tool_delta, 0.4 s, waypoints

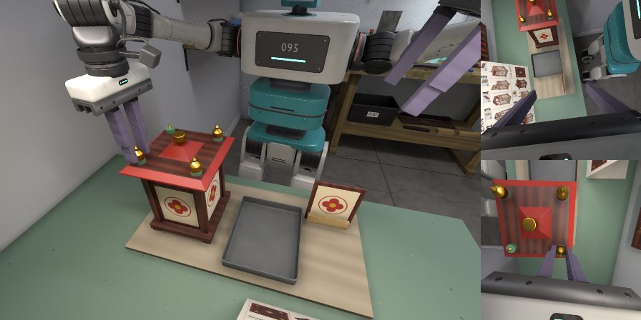R -216 281 379, 0 100 0, -38 0 -92, 25. L 281 143 377, -30 95 9, 29 0 96, 128. Base. Camera 552, 0 62 78, 100 -1 0

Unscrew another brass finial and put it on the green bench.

R499500500500500389493 L500500500500501500500 B500500500
